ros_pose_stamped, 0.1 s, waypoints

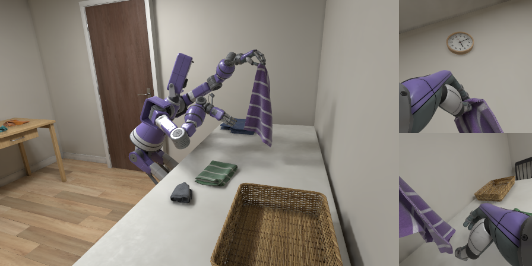R 569 -139 1023, 73 42 -55, 50 -87 0, 52, tips 15 13 125, 21 80 125, 4 81 125, -13 81 122. L 724 -73 1341, 76 -29 -59, -55 21 -81, 1, tips 16 -38 124, 21 -53 126, 6 -54 127, -13 -47 122. Base. Camera 878 -1534 1393, -34 89 -30, 94 34 -5
right_pose: {position: {x: 0.5687, y: -0.1389, z: 1.0232}, orientation: {x: -0.849, y: -0.228, z: -0.460, w: 0.122}}
right_gripper: {position: 0.0524}
right_thumb: {thumb_x: 0.0152, thumb_y: 0.0131, thumb_z: 0.1247}
right_index: {index_x: 0.0208, index_y: 0.0803, index_z: 0.1253}
right_middle: {middle_x: 0.0040, middle_y: 0.0808, middle_z: 0.1253}
right_ring: {ring_x: -0.0126, ring_y: 0.0814, ring_z: 0.1219}
left_pose: {position: {x: 0.7244, y: -0.0731, z: 1.3406}, orientation: {x: -0.504, y: 0.734, z: -0.375, w: 0.259}}
left_gripper: {position: 0.0008}
left_thumb: {thumb_x: 0.0155, thumb_y: -0.0377, thumb_z: 0.1244}
left_index: {index_x: 0.0208, index_y: -0.0527, index_z: 0.1262}
left_middle: {middle_x: 0.0057, middle_y: -0.0542, middle_z: 0.1266}
left_ring: {ring_x: -0.0128, ring_y: -0.0475, ring_z: 0.1220}
base: {forward: 0.0000, left: 0.0000, turn_left: 0.000}

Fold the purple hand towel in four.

right_pose: {position: {x: 0.5686, y: -0.1390, z: 1.0230}, orientation: {x: -0.849, y: -0.236, z: -0.457, w: 0.123}}
right_gripper: {position: 0.0525}
right_thumb: {thumb_x: 0.0153, thumb_y: 0.0129, thumb_z: 0.1247}
right_index: {index_x: 0.0209, index_y: 0.0794, index_z: 0.1253}
right_middle: {middle_x: 0.0040, middle_y: 0.0817, middle_z: 0.1253}
right_ring: {ring_x: -0.0126, ring_y: 0.0812, ring_z: 0.1218}
left_pose: {position: {x: 0.7244, y: -0.0728, z: 1.3407}, orientation: {x: -0.504, y: 0.734, z: -0.375, w: 0.259}}
left_gripper: {position: 0.0000}
left_thumb: {thumb_x: 0.0209, thumb_y: -0.0781, thumb_z: 0.1016}
left_index: {index_x: 0.0189, index_y: -0.0269, index_z: 0.1129}
left_middle: {middle_x: 0.0050, middle_y: -0.0393, middle_z: 0.1183}
left_ring: {ring_x: -0.0127, ring_y: -0.0479, ring_z: 0.1218}
base: {forward: 0.0000, left: -0.0006, turn_left: 0.000}
